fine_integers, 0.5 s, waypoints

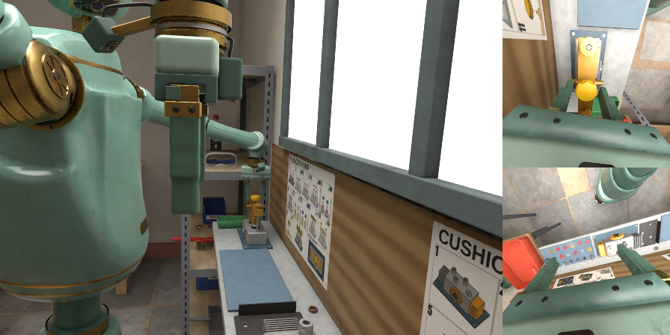R 277 -401 414, 0 0 -100, 0 100 0, 110. L 454 534 163, 1 1 -100, -99 13 -1, 47. Base. Camera 299 -715 480, 11 98 -16, 99 -10 3
27661,-40145,41426,-3,-31410,1,11000,45449,53428,16303,-20622,23508,-25,4677,0,0,0

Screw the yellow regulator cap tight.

27644,-40132,41430,-1,-31413,0,11000,45473,53439,16298,-8651,30116,43,2597,-4,-6,-1
